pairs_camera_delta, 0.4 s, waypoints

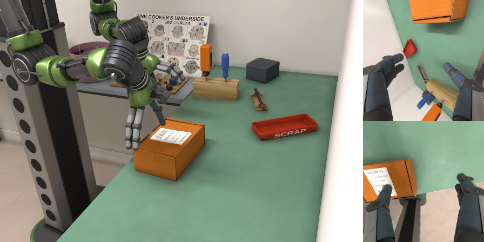R -91 31 1020, 9 90 42, -48 40 -78, 126, tips 0 -75 145, 12 74 147, -12 74 147. L -30 -124 1312, 75 65 12, -49 42 77, 80, tips 0 49 145, 12 -48 147, -12 -48 147. Base. Camera 696, -5 -88 -48

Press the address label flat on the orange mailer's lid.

R: position x=-2 y=-1 z=-2 rotation rx=-0.1 ry=-0.2 rz=+0.3 thumb thumb_x=+0 thumb_y=+0 thumb_z=+1 index index_x=+0 index_y=+0 index_z=+0 middle middle_x=+0 middle_y=+0 middle_z=+0 | L: position x=+0 y=+0 z=+1 grip=+1 thumb thumb_x=+0 thumb_y=+1 thumb_z=+0 index index_x=+0 index_y=+0 index_z=+0 middle middle_x=+0 middle_y=+0 middle_z=+0 | base forward=+0 left=+0 turn_left=+0.0
